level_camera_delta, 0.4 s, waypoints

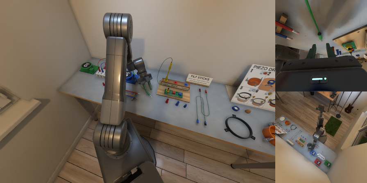R 91 632 512, 35 79 -51, 82 0 57, 34. Base. Head -30 52. Camera 690, 0 79 62, 100 0 0

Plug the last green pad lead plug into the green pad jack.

R499543496501493500500 B500500500
